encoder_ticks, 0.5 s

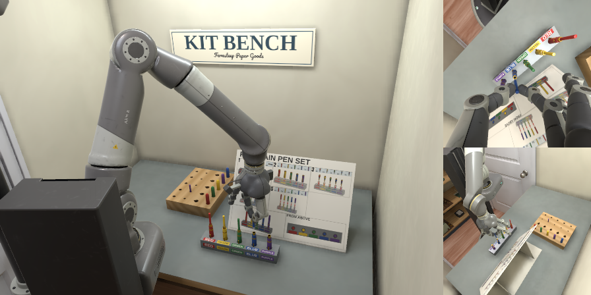R joints 15 24 -49 124 19 52 -129, 303 -352 164, 6 4 -100, 87 50 7, 2, tips 0 -14 175, 30 98 175, 0 11 177, -30 95 176. Torso joints 798. Base. Camera -603 -365 875, 89 10 -45, 8 -100 -6
2222,2323,1496,3462,2260,2634,580,2,0,-14,175,30,98,175,0,11,177,-30,95,176,798,0,0,2048

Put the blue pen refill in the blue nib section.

2258,2332,1522,3472,2303,2616,541,0,0,-8,172,30,98,175,0,-1,172,-30,95,176,798,0,0,2048
